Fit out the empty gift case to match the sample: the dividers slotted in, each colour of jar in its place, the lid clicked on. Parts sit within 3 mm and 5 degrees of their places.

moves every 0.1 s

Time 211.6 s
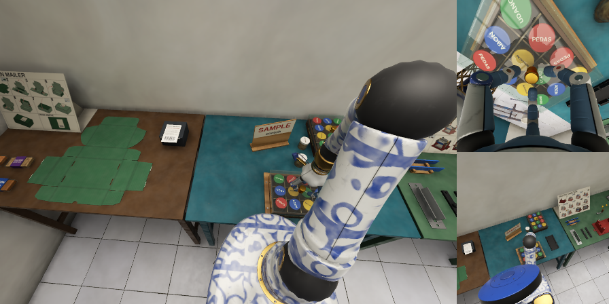C554 R574673331496600500599504515045t500468646i526515646m474515645e555540298

R500491499i503502501
R500484499t500499501
R500475500
R500468500
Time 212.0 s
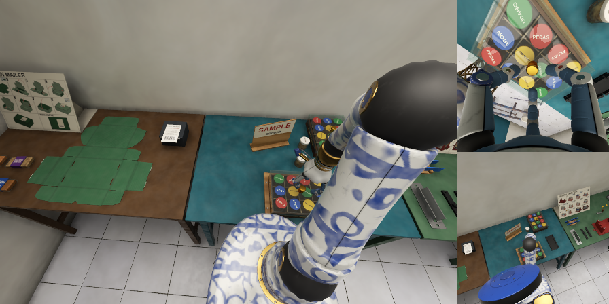C554 R574664331496600500599504515049t500467647i528516647m472516646e553537292

R500464499
R500464498
R500467498
R500472499
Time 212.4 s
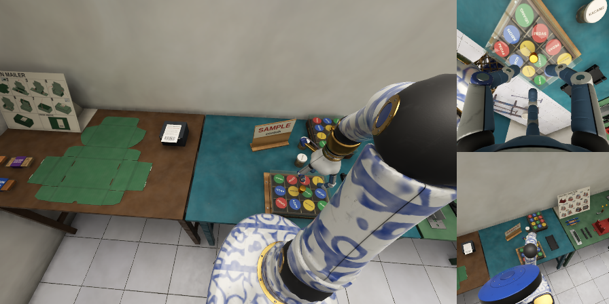C554 R574650330496600500599504515049t500467647i528516647m472516646e548532279

R499478500
R499484500
R500491500
hold
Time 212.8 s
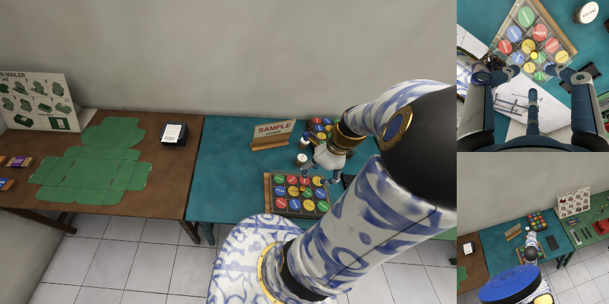C554 R574644330496600500599504515049t500467647i528516647m472516646e547531274

hold
hold
hold
hold
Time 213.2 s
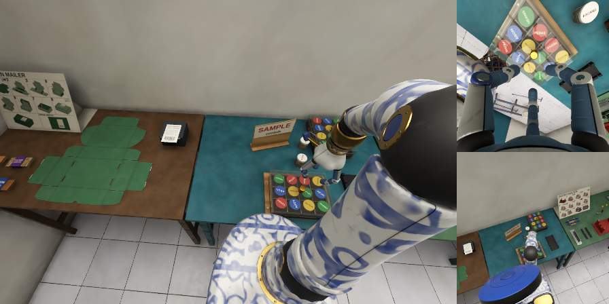C554 R574644330496600500599504515049t500467647i528516647m472516646e547531274

hold
hold
hold
hold
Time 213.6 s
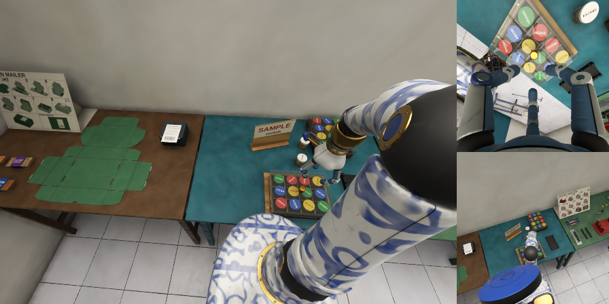C554 R574644330496600500599504515049t500467647i528516647m472516646e547531274

done
